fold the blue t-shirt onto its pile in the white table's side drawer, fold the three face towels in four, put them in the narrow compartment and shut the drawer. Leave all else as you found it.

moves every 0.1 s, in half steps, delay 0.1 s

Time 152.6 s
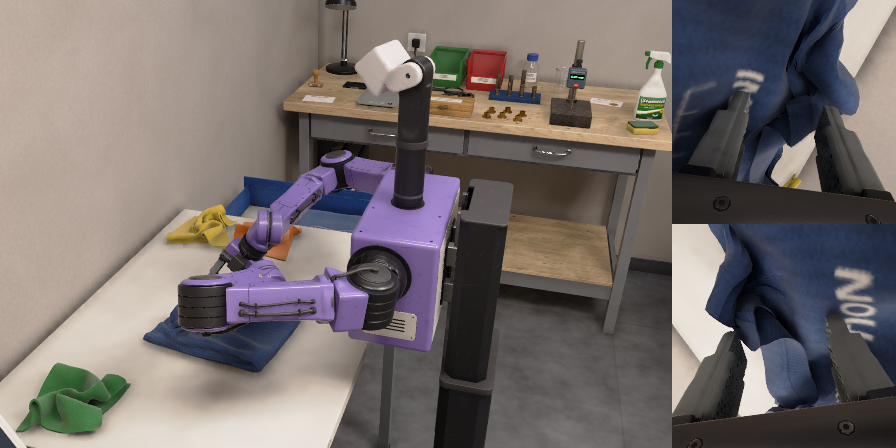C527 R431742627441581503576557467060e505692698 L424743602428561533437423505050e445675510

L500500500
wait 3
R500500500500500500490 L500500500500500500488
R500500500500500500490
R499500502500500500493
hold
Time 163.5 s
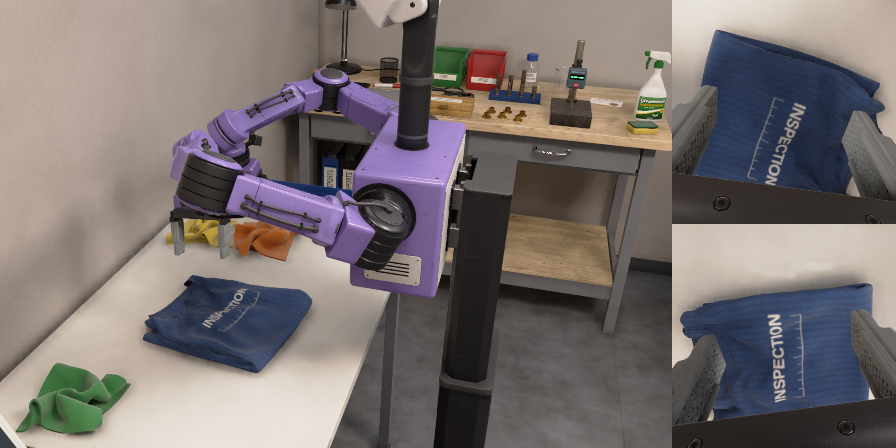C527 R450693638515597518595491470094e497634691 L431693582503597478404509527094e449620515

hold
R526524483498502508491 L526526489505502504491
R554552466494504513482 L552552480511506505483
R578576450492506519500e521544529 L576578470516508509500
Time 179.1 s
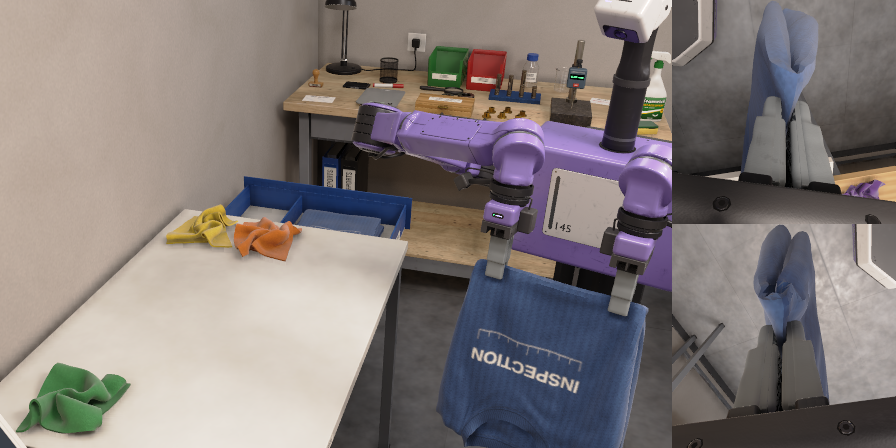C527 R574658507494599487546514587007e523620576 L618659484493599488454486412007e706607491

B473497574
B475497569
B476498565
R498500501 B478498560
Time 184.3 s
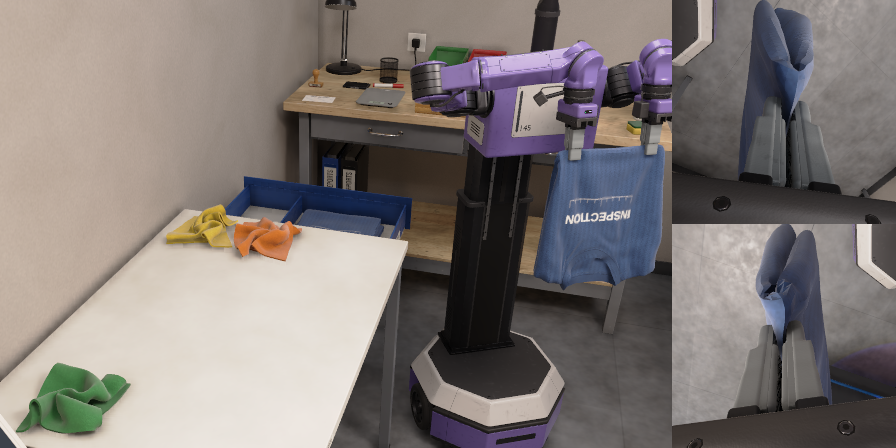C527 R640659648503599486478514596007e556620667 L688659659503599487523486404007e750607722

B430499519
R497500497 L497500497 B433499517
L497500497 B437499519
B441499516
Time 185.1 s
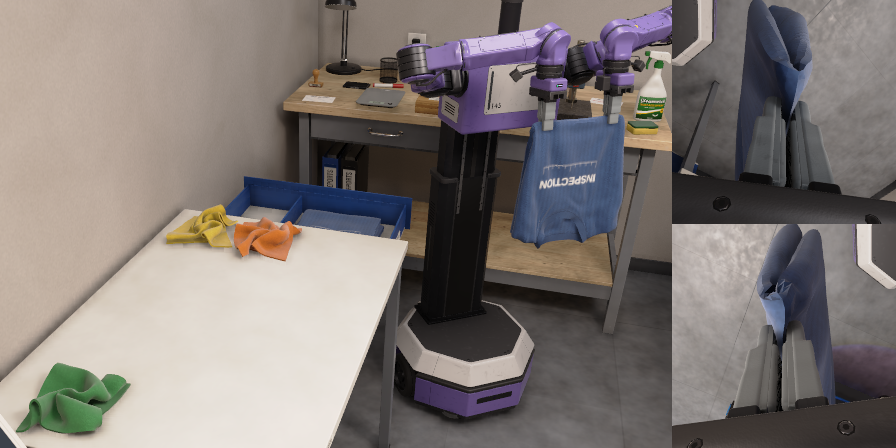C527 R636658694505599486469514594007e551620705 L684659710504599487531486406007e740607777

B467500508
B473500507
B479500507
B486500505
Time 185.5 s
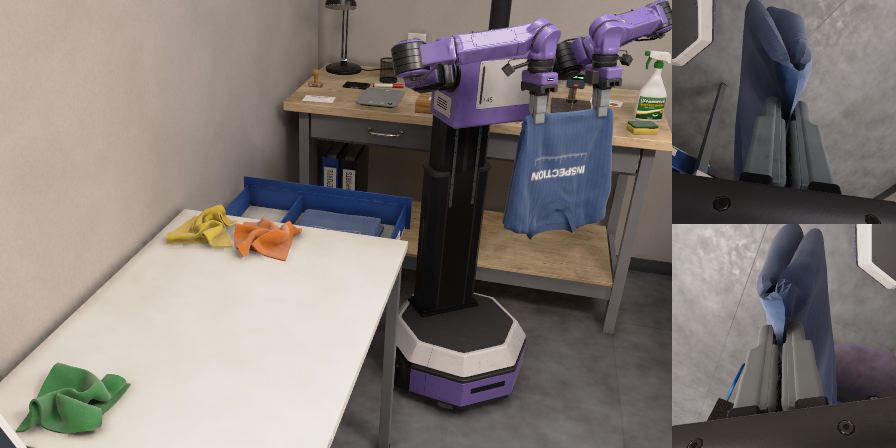C527 R635658705505599487467514593007e550620714 L681658722504599487533486407007e736607790

B492500502
B497500499
B500500493
B501500485
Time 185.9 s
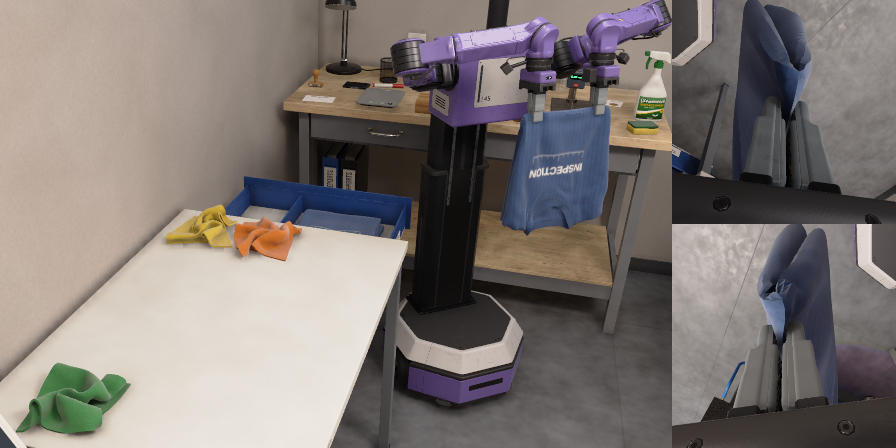C527 R634659707505599487467514593007e549620716 L681659723504599487533486407007e736607792

B500500475
B500500466
B500500458
L496498501 B500500451
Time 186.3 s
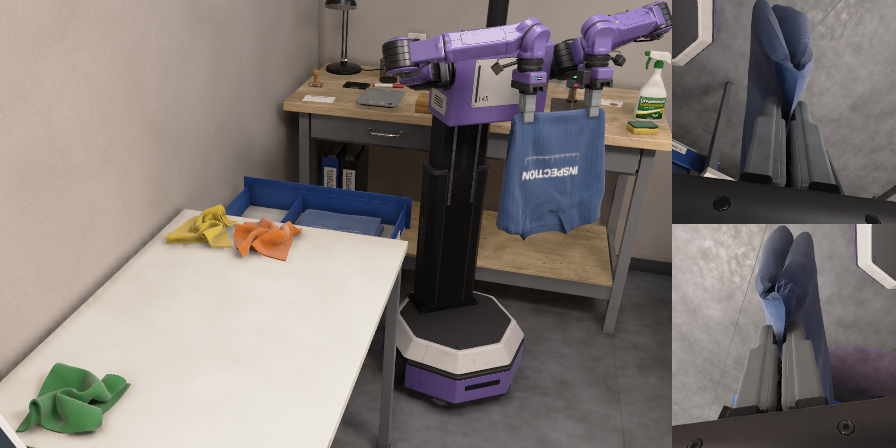C527 R625659706504599486475514596007e541620722 L673659719503599487525486404007e733607782

R498500499 B500500444
B500500437
R498500501 B500500430
B500500425
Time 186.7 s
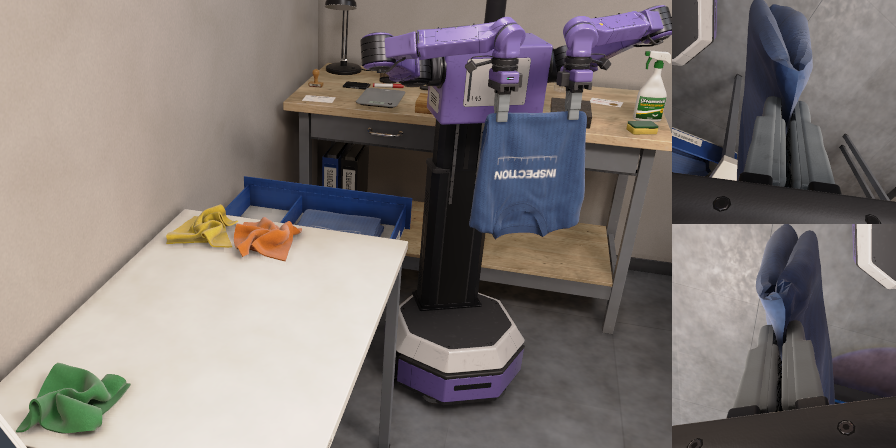C527 R606659707501599486491514599007e525620737 L655659711501599486509486401007e725607764

L498498501 B500500420
R498498501 B500500416
L498500499 B500500413
R498498501500502500500 L500500500500502500500 B500500411
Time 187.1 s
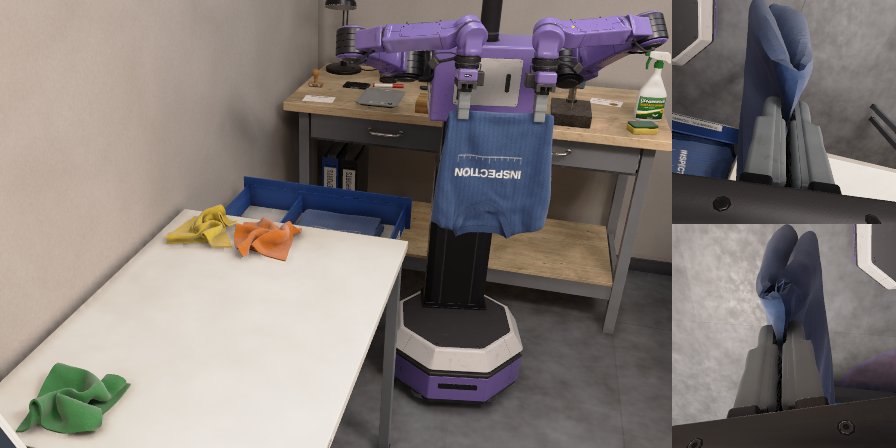C527 R580659713498599486514514598007e509620761 L630659706498599487486486402007e710607741

L499500502 B500500410
B500500409
B500500409
B500500410
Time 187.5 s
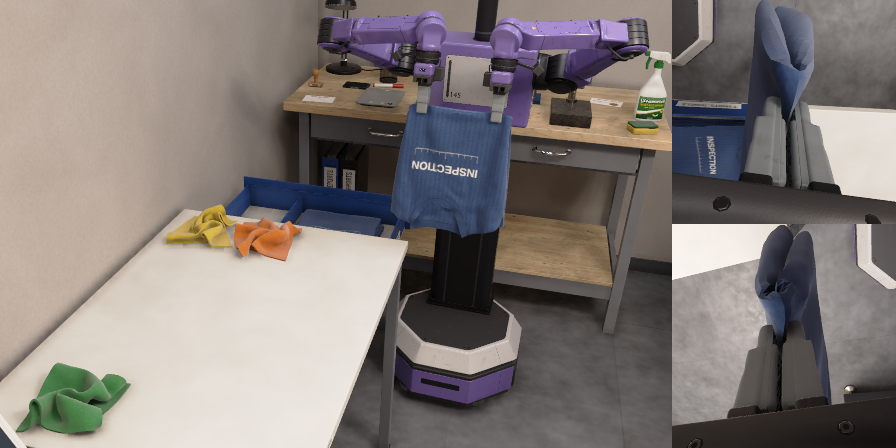C527 R555659726495599487539514591007e498620790 L601659707495599488462486409007e688607721

B500500412
B500500416
B500500420
B500500425
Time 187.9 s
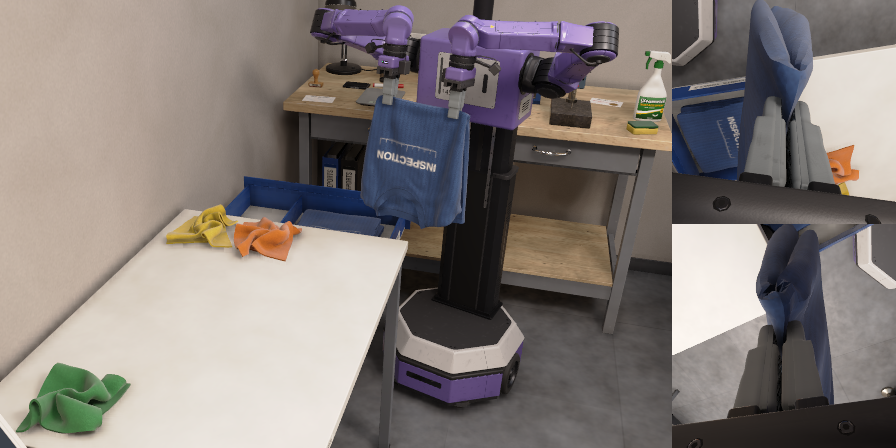C527 R535659744492599489559514580007e495620820 L576659714492599489441486420007e663607708

B500500430
B500500436
R502500499 B500500442
B500500450
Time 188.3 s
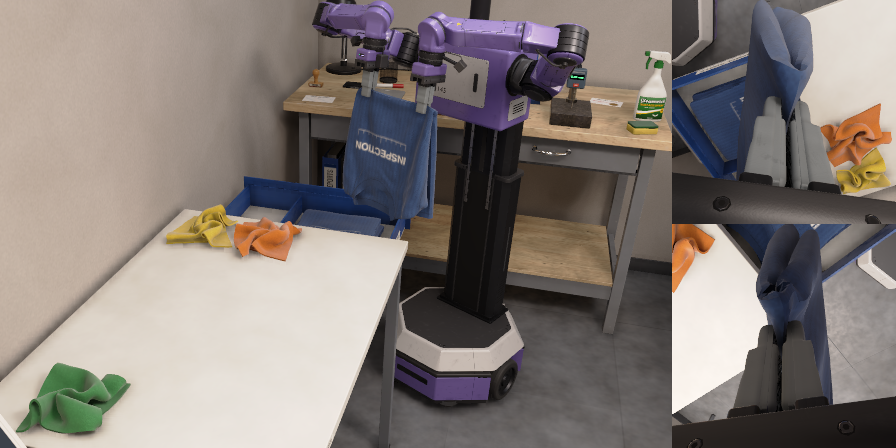C527 R523659761490599490572514568007e497620842 L557659724490599491428486432007e642607702

L502498499 B500500458
R502498499 B500500467
B500500475
R502498499 B500500484
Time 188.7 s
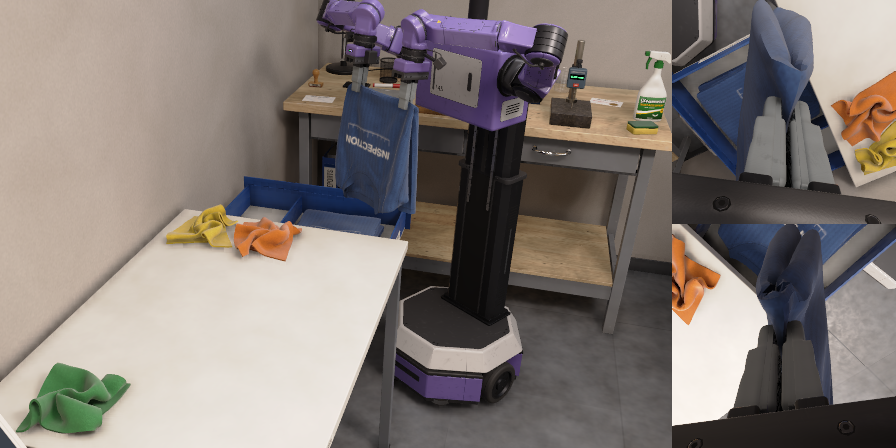C527 R518659770489599491579514560007e500620854 L548659731489599492421486440007e631607700

R503500497 L503500497 B500500492
hold
hold
hold
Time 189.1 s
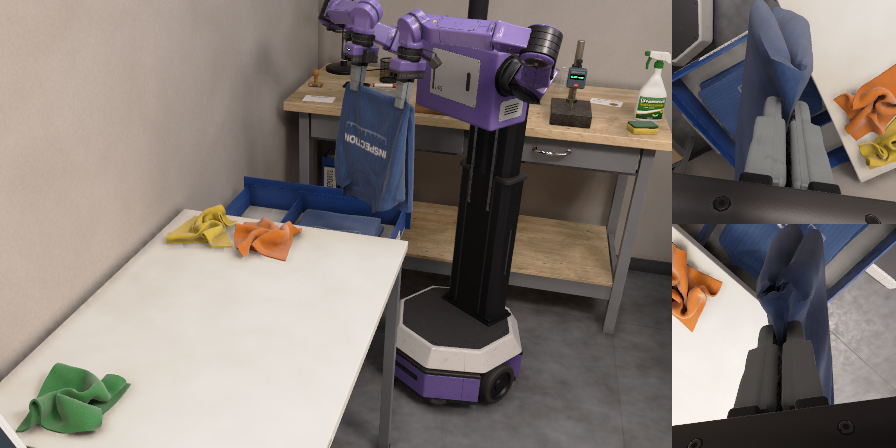C527 R518659771489599491580514559007e501620855 L547659732489599492421486441007e629607700

hold
R499498502
hold
hold
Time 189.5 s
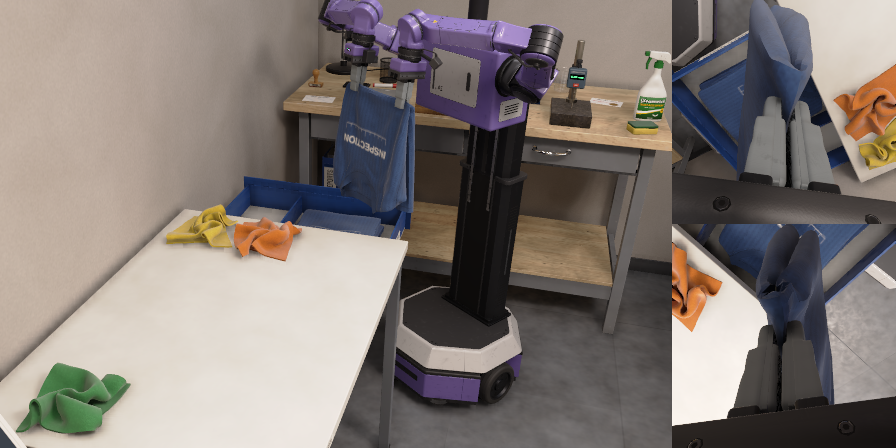C527 R517659771489599491580514559007e501620855 L547659732489599492421486441007e629607700

hold
hold
hold
hold
hold
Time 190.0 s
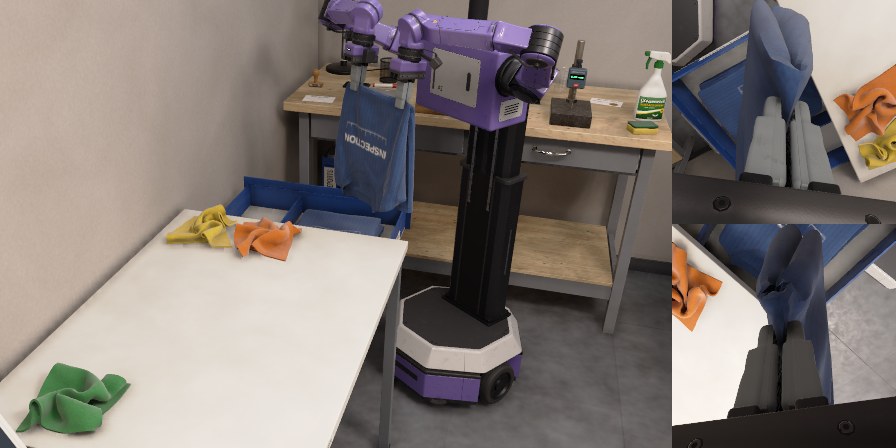C527 R518659771489599491579514559007e501620855 L547659731489599492421486441007e629607700

hold
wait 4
R472504496500492500500 L483504507500492500500
R442510493499482502500 L464508514498482501500
R416514489498474501500 L448514522498474501500
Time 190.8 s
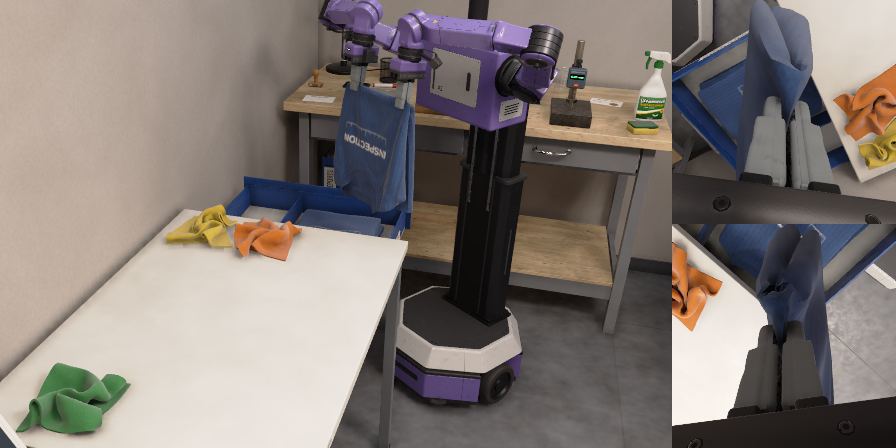C527 R516659771489599491579514560007e501621856 L547659732489599492422486440007e628606701

R401516489498470501500e483550507 L438516525497470503500
R398516490498468501500 L436516527497468503500
R399516489497468503500 L438514525497468503500
R402516487497468503500 L440514526497468503500e438492540
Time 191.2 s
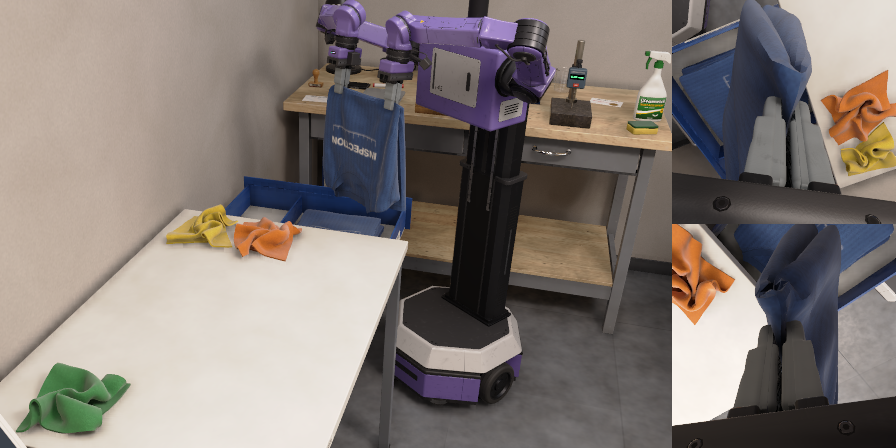C527 R504661769490599489570515570007e499626856 L539661735490599489430485430007e621604705

R406516486497470503500 L443516525497468503500
R415520483499470504500 L447520524499470504500
R427524480499470504500 L454524522499470502500
R436528477499470502500 L460526521499470502500
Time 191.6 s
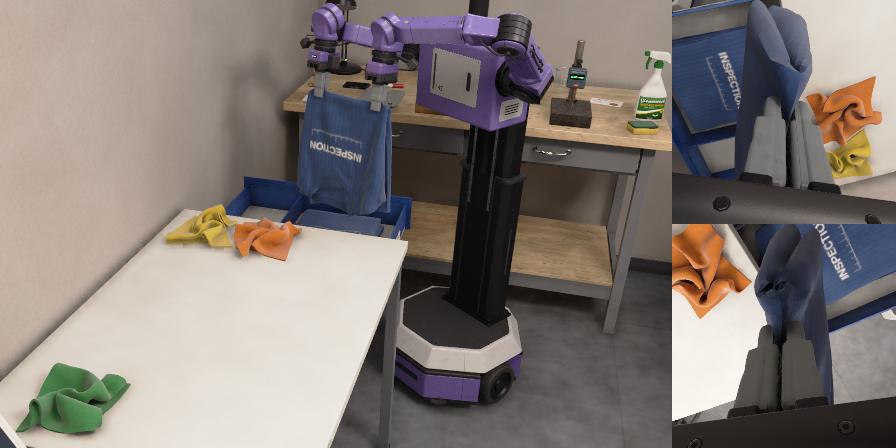C527 R488664767491599486555517582007e497633855 L529664739491599486445483418007e609603713

R443528475499470502500e496534472 L465526519499470502500
R445528473499470502500e497534468 L467526519499470502500
R445528473499470502500e498532464 L467528519500470500500
R443528473498470501500e500528466 L467528519500470500500
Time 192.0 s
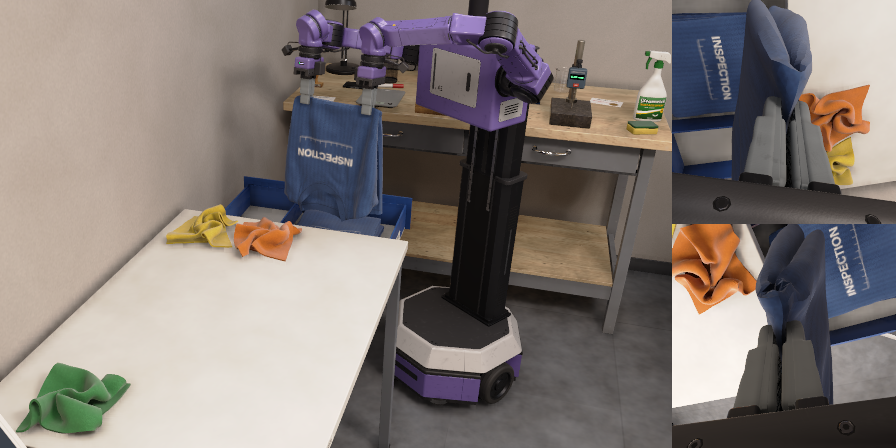C527 R479668763493599485542517589007e497638850 L523668742493598484459483411007e603603718

R445530473498472499500e501526463 L467530519500472500500
R460534480498480499500e501528475 L475534513499480502500
R477540485500488500500 L486540506499488502500
R490544491 L494544498
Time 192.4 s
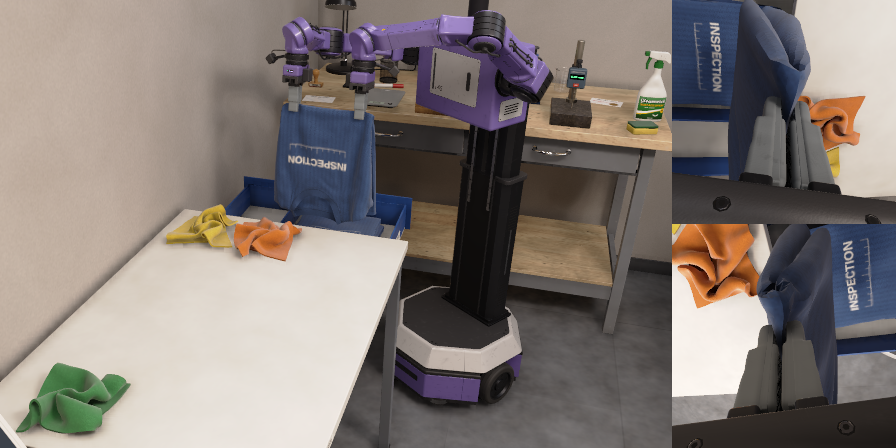C527 R471673759496599483529517594007e497642845 L518673745495598483471483406007e597605722

R498546493499498502500 L499546496
R500548494 L500548494
R500548494 L499548496e489522488
R499548496 L499548496
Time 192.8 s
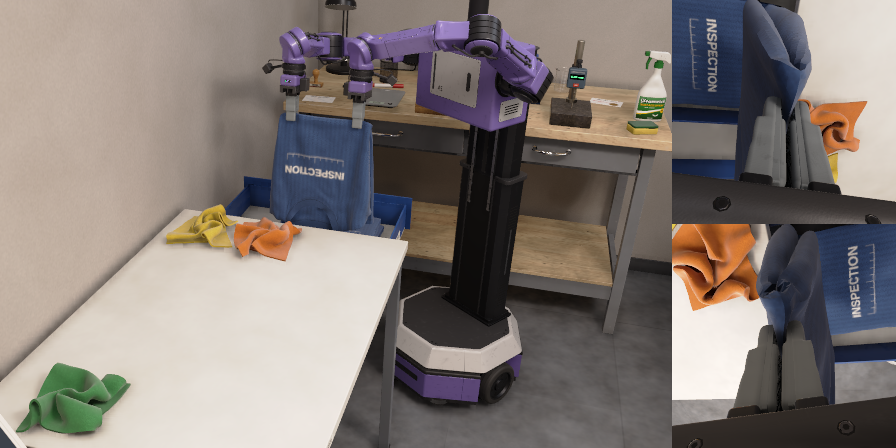C527 R470680758495599483528517595007e497646845 L518680744495598483472482405007e596607721

R499548496 L500548494
R498542487e502524492 L498542487
R496534480e505522485 L496536480
R495528474e506518475 L495530475
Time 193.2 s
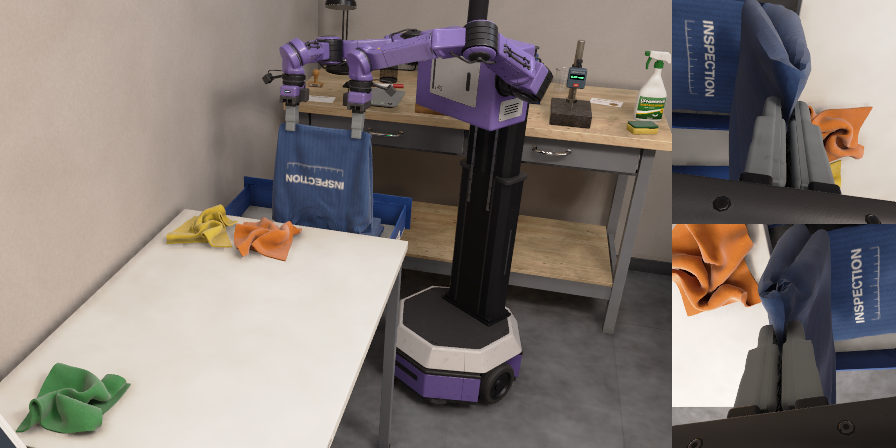C527 R470687757495599483528517594007e497648845 L518686743495598483472482406007e595610720

R492526472e507516471 L494526471
R492526472 L492526471
R492526472 L492524471
R492524471 L492526471
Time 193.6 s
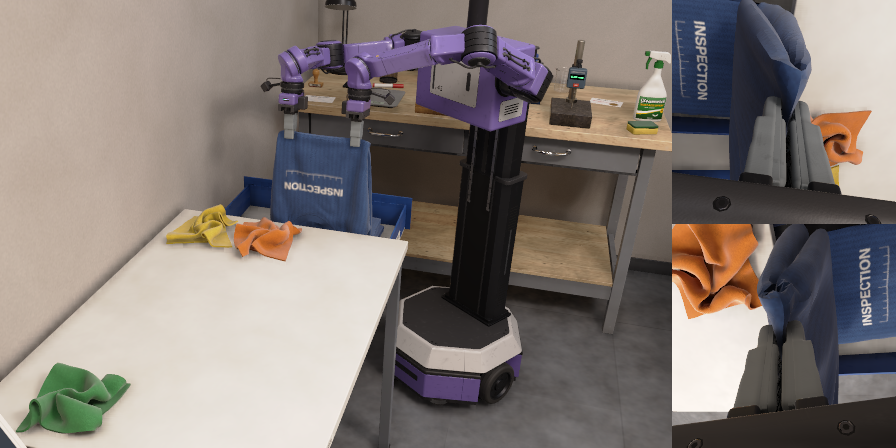C527 R469691753496599483528517594007e498651841 L517691739495598483472483405007e594612718

R494526471 L492526472
R494526471 L492526472
R493524473 L493524473
R494518479 L496518480
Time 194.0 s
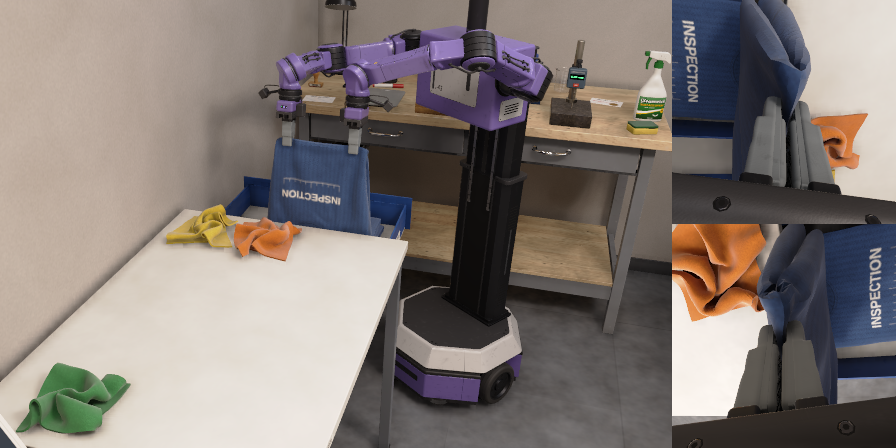C527 R467696748496599483528517594007e499652835 L515696734495598483472483405007e593616717

hold
hold
hold
hold
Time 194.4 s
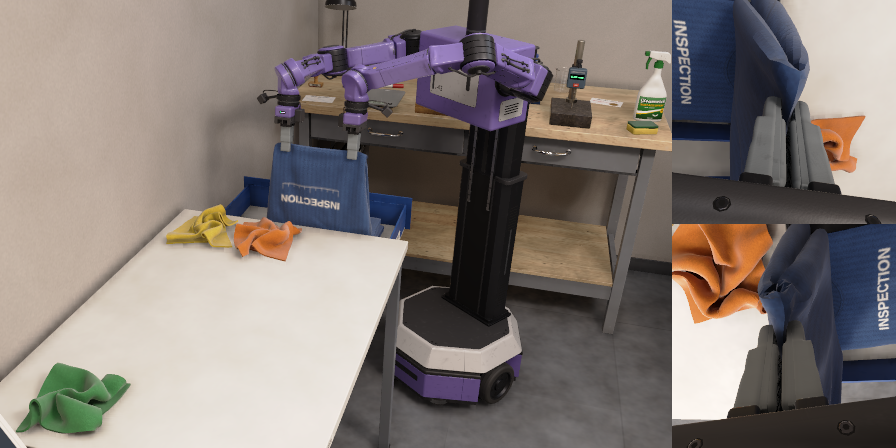C527 R467697746496599483528517594007e500652833 L515697732495598483472483406007e593617716

hold
hold
hold
hold
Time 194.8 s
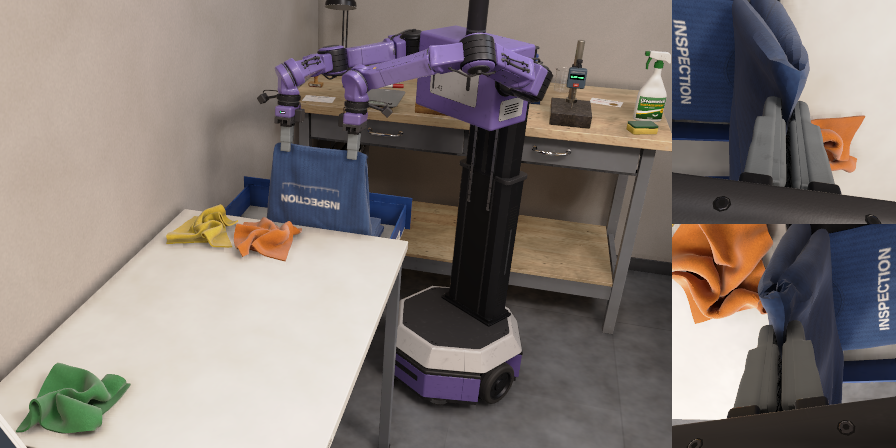C527 R467697746495598483528517594007e500653833 L515697732495598483472482406007e593617716

hold
hold
hold
hold
hold
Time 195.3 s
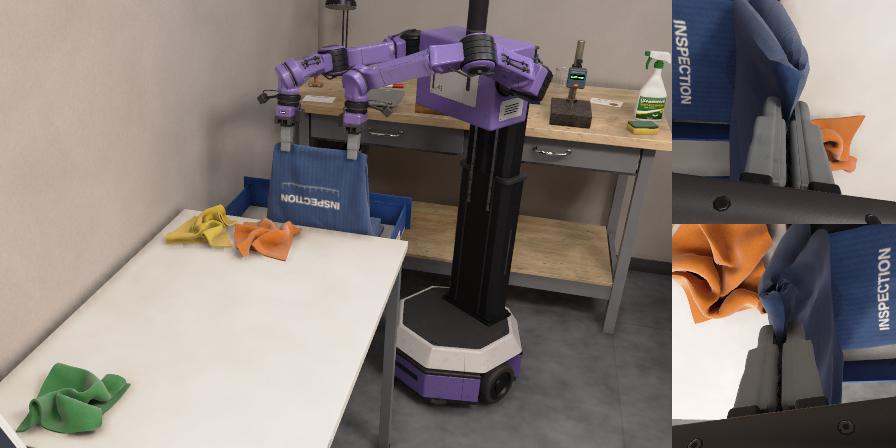C527 R467697746495598483528517594007e500653833 L515697732495598483472482406007e593617716

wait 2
R498496491 L497498489
R496496480 L494496479
R492494471 L493494469e503510490
R491496466 L491498468e501514490
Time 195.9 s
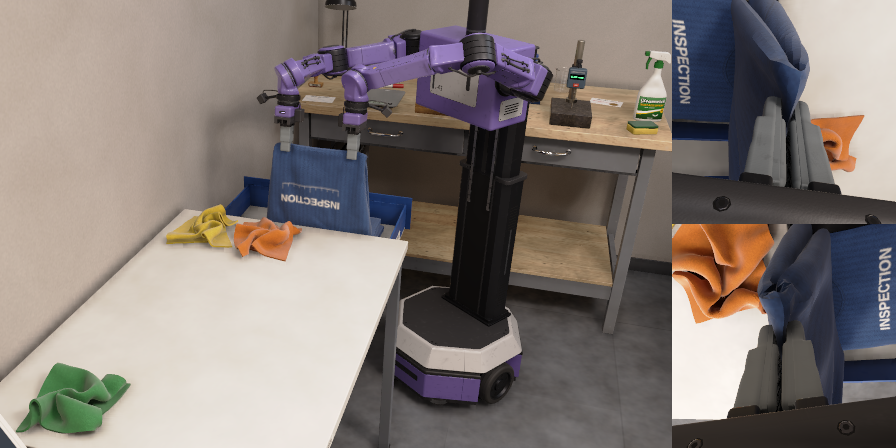C527 R466697745495598483528517594007e501652830 L514697731495598483472482406007e593617716

R493510475 L495510475
R496526484 L496526484
R499540496 L499538496
R499546502 L499544502
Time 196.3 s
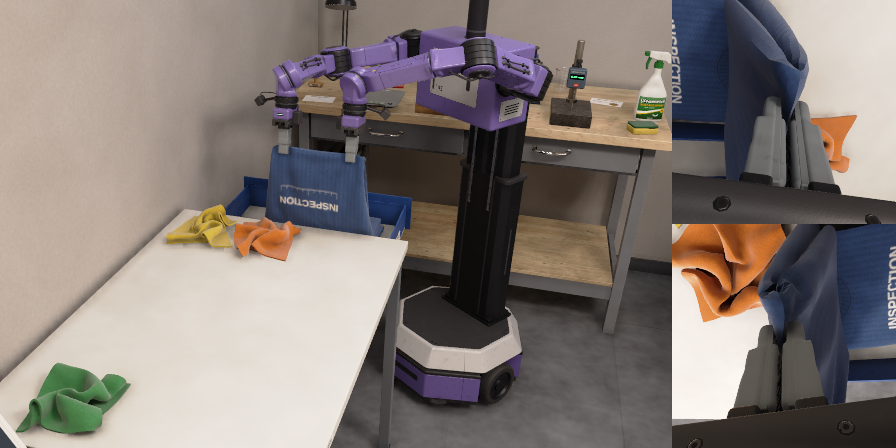C527 R465698741496599483528517594007e503652826 L513698727495598483472483405007e593619715

R503542511 L503542511
R506536521e490528533 L506538521
R509532532498498501500 L510534530
R512530537 L512532537498498501500
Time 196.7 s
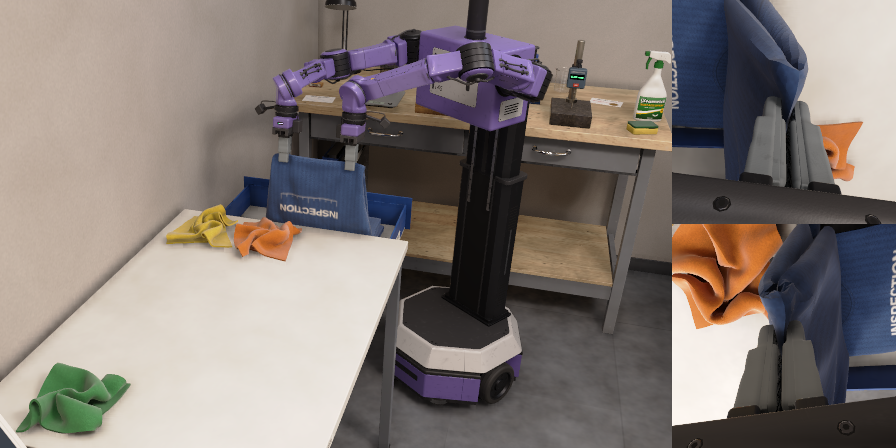C527 R465705742495598483528517594007e502655828 L513705728495598483472482406007e592621715

R511528539 L511528539
R511532539498500501500 L513530539
R514534544 L514534544498500501500e486504512
R518540551 L516538551e483508514
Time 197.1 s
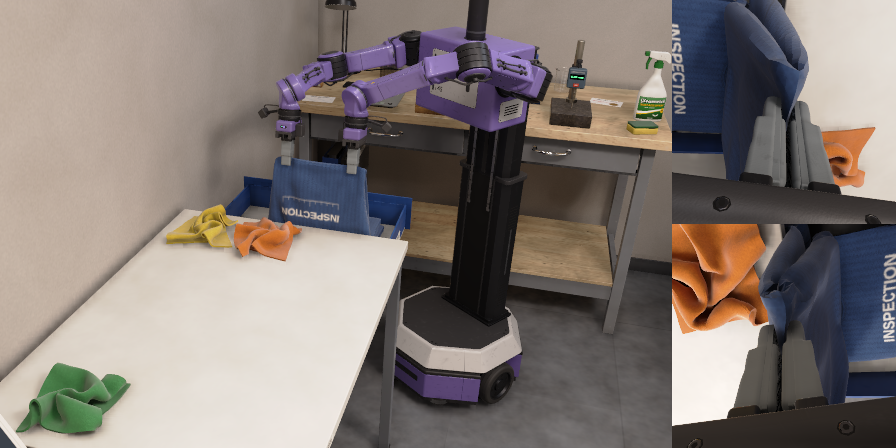C527 R467710748494598482527519594007e499659838 L515710734495598482473481406007e590622717

R520542560498500499500 L518542560498500501500
R518544564496500499500 L518544564496500501500
R518546564e497526574 L520544566
R518544564496500501500e500526575 L521544563
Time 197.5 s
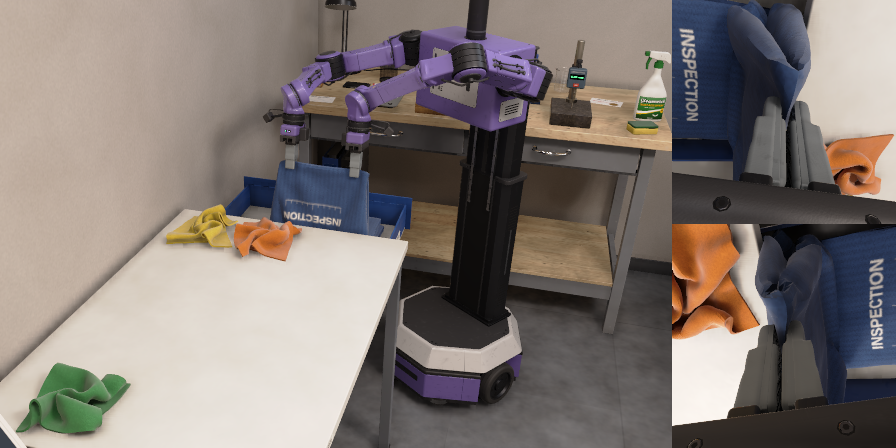C527 R470716756494598481528520594007e498661847 L517716742494598481473480406007e587623720

R519544562 L521544563498500501500
R521546563 L519544562498500501500
R521548563 L519548562
R520552565498498499500 L520550565e472524538
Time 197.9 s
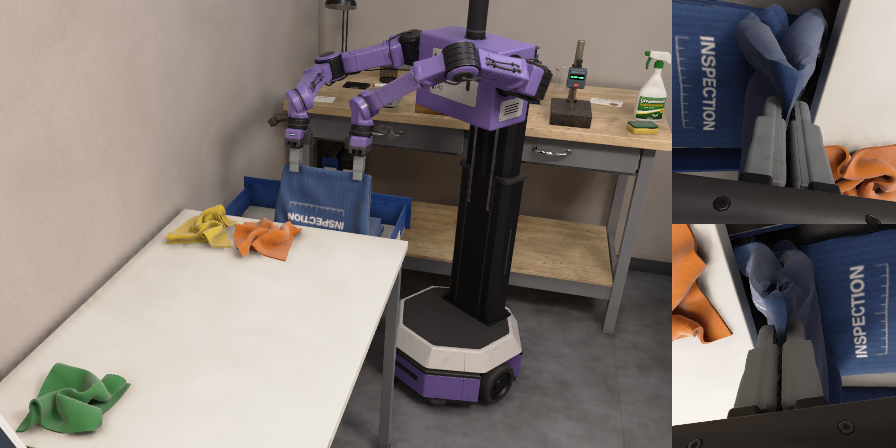C527 R472723766493597479528522593007e498665860 L520723752494598479473478406007e583624726

R518554564 L520554565498500499500e475528536
R518556564 L518554564
R519554562 L519554562
R518554564500500500500 L519556562499500502500
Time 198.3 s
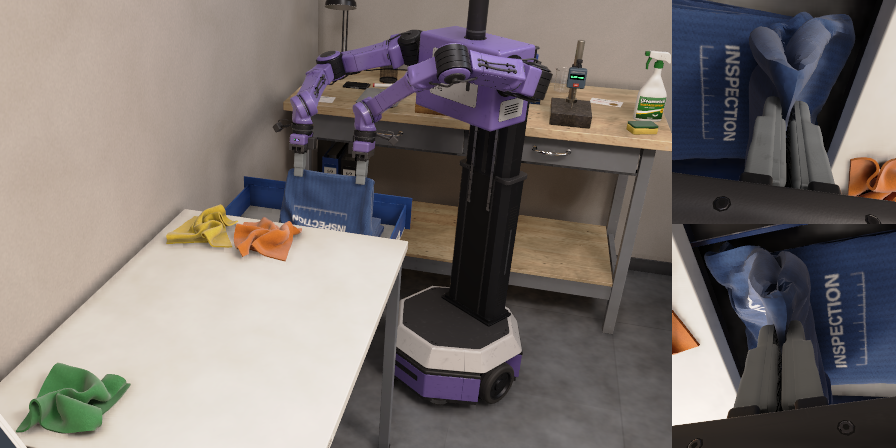C527 R475732776494597478527523593007e500667870 L523731762494597478473477407007e579629732

R518554564 L521556563499500502500e478542531
R520556565498500499500 L520556565e480564519
R520556565 L520554565e483580509
R519556562 L518554564e488584505
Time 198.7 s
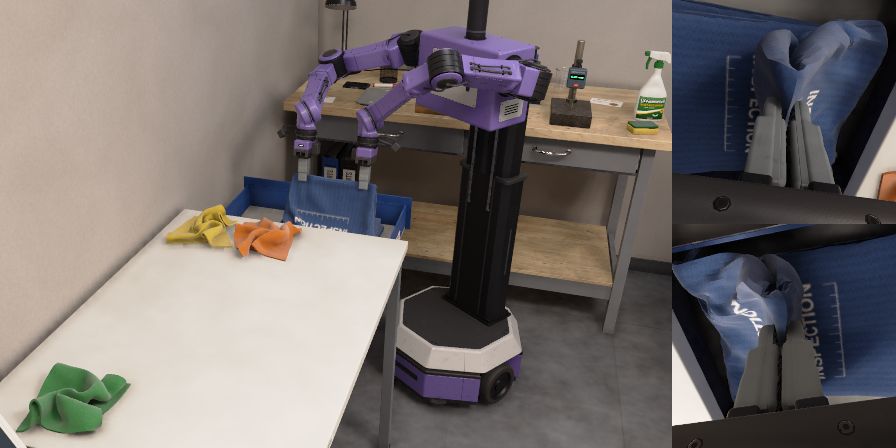C527 R478740786494597477527523593007e502668878 L526740772494597477473476407007e575637736

R519556562500500500500e521508548 L519556562e490584512
R519556562502500501500 L519556562502500501500e495586511
R519556562504500499500 L520558560504500499500e499592510
R520556560507500498500 L519556562506500500500e503590511
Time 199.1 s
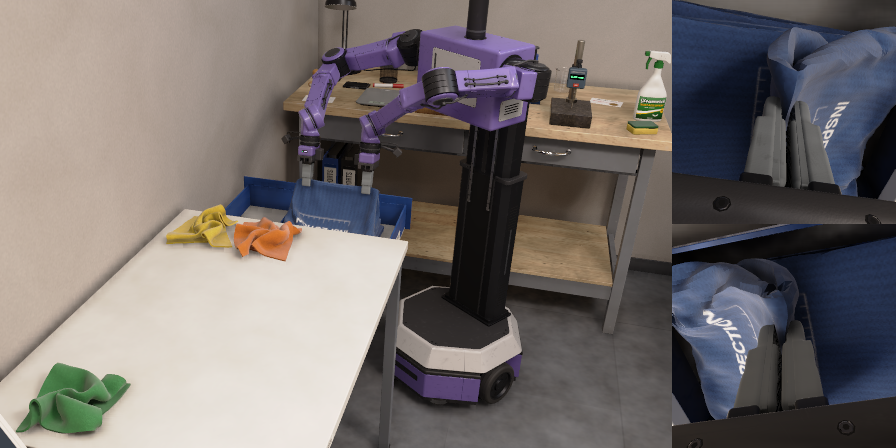C527 R481749795494597477527523593007e505669885 L529749781494597478473477407007e574650738

R520556560507500498500 L518556560507500498500e506590516
R520558560507500498500 L520556560507500498500e508584521
R519556562507500498500 L520556560507500498500e512586524
R520556560507500498500 L520556560506500500500e515582527
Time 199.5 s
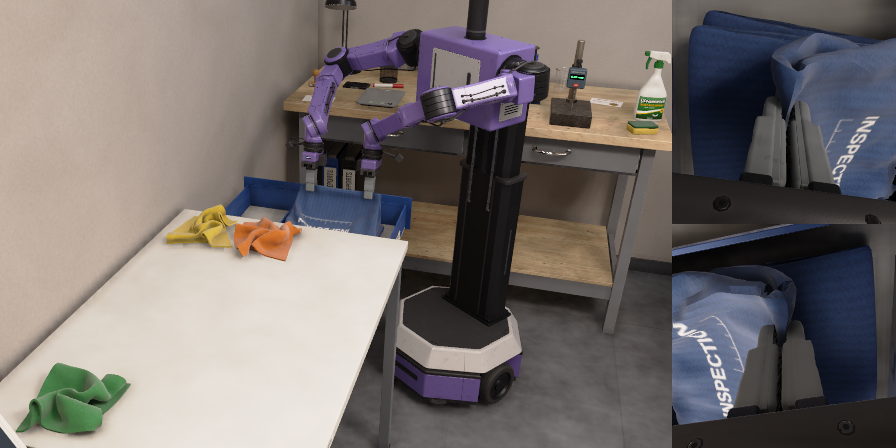C527 R484757804495598481528520594007e507669889 L532757790495598481473480406007e575663741

R515554555509500498500 L516554553508500500500e518578524
R514552544509500498500 L513552546509500498500e521572521
R511548539511500497500 L511548539511500499500e520560518
R511546534511500497500 L511548534511500497500e517550520
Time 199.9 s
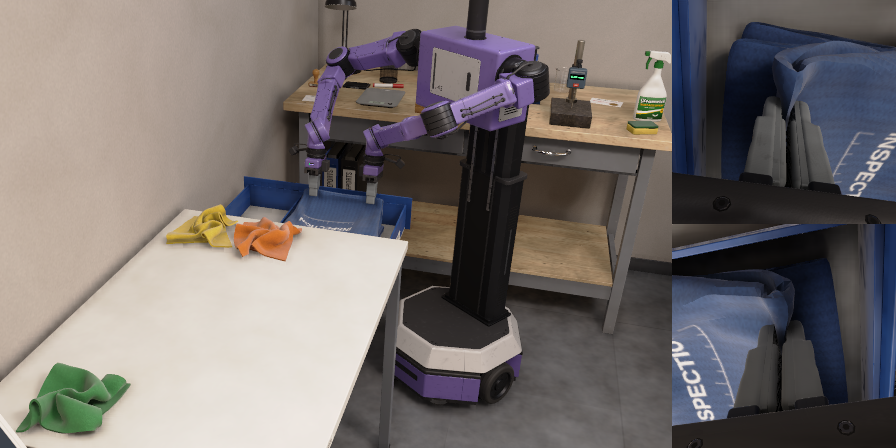C527 R486766812496599485528516595007e509670891 L534765798496599485472484405007e578675744

R511546534511500497500 L511546534511500497500
R511544533509500497500 L511544533511500497500
R507534525507500498500 L509532526
R504518514
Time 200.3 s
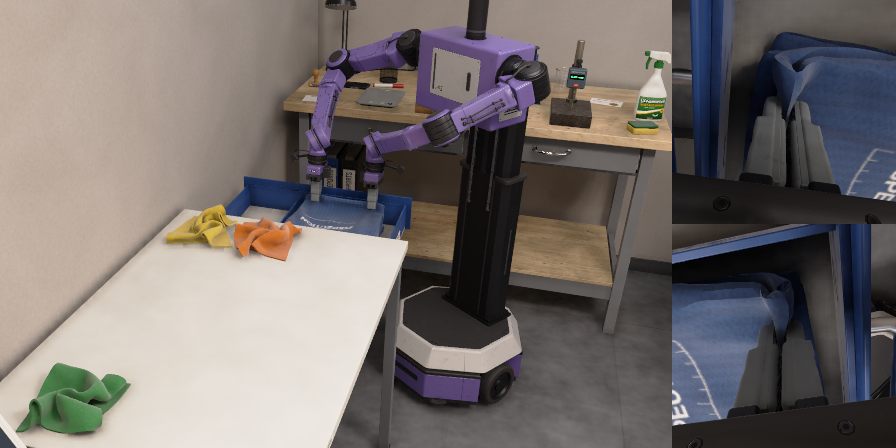C527 R487772817497599490528511595007e509672890 L535772803497599490472489405007e579679747

hold
hold
L500500500
hold
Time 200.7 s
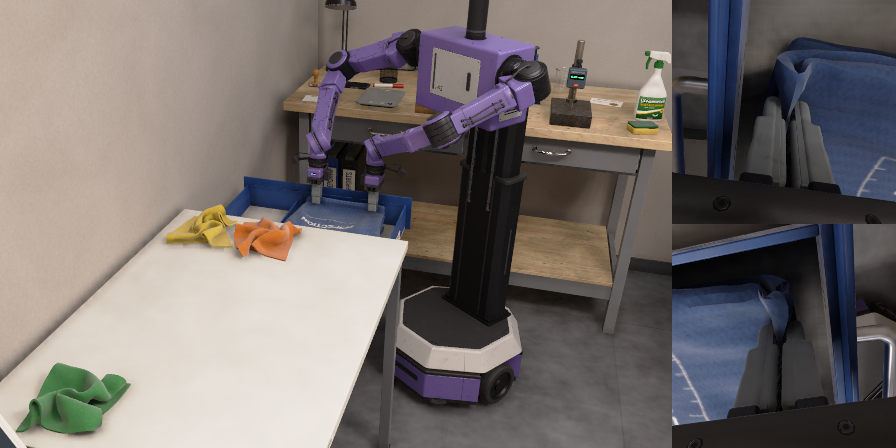C527 R488774819498600491528509596007e509672890 L536774805497600491472491404007e580680748

R500500500 L500502500
R500504500 L501506498
R501510498 L501510498
R501516498 L501514498
R501516498 L499516498
R499512498
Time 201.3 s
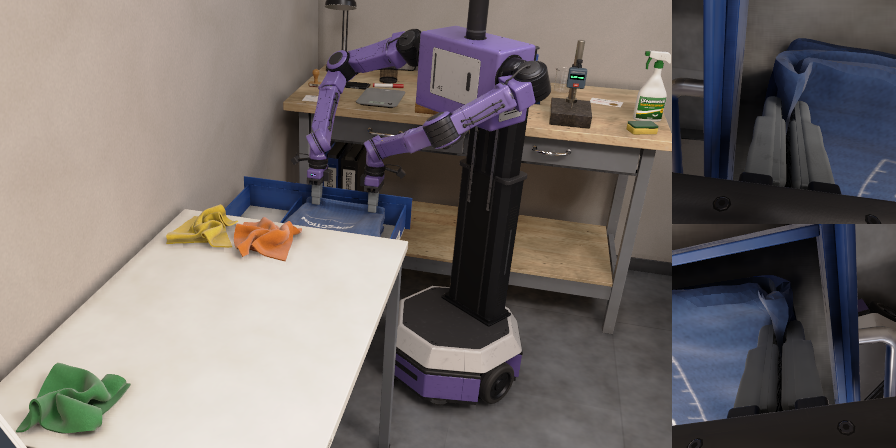C527 R488776818498600491528509596007e509673889 L536776805497600491472491404007e580681749

hold
L501504498
hold
hold
R499502496500500500503 L499502496500500500506
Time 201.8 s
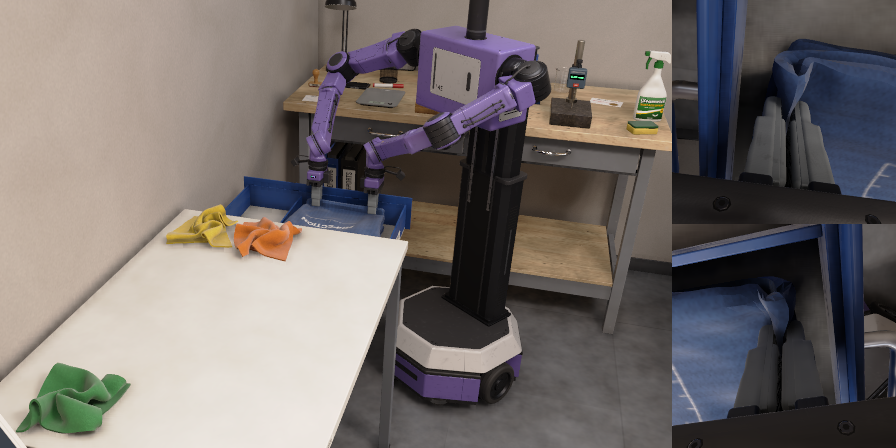C527 R488777818498600491528509595007e509674889 L536777804497600491472491404007e580682749

R498502493500500500511 L498500493500500500511
R498500491 L498498491
R497498491500500500509 L497496491500500500509
R497496489 L497496491
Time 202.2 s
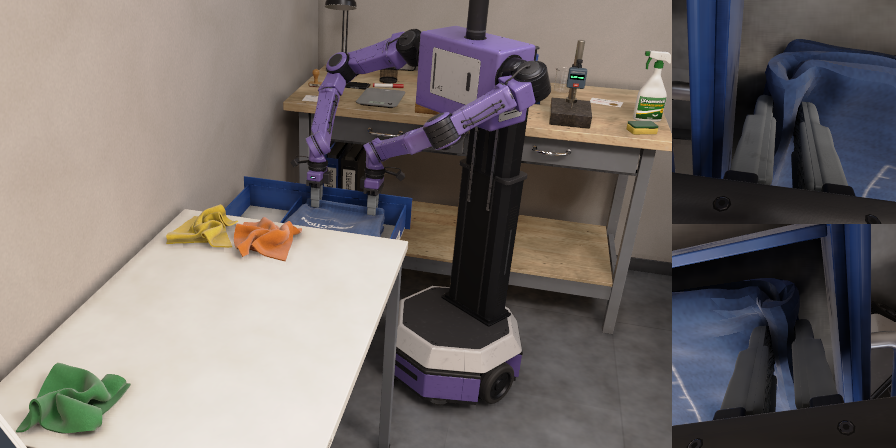C527 R487777817498600492528509596027e509674888 L535777803497600491472491404027e580681748

R497496489500500500509 L497498489500500500509
R497496489 L497498489
R497498491 L497498489
R498498493
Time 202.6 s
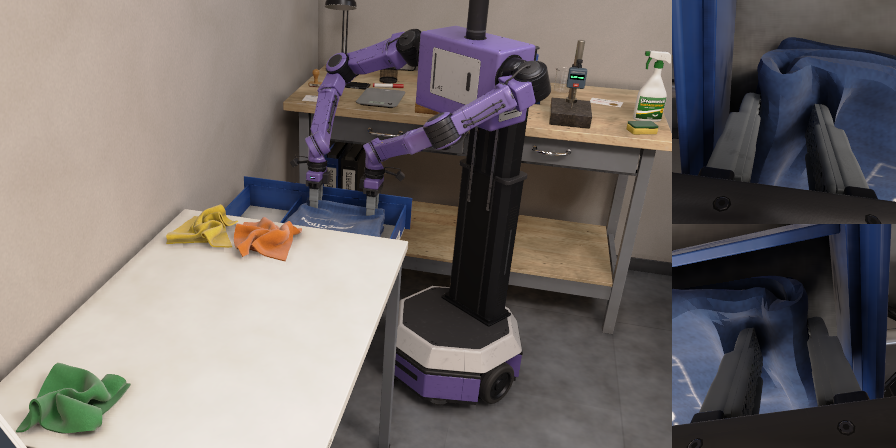C527 R487776816498600491528509596036e508674887 L535776802497600492472491404036e580681747

hold
hold
hold
R501482498 L501482498e499496489
R501464498500500500503 L501462498500500500503e498486479
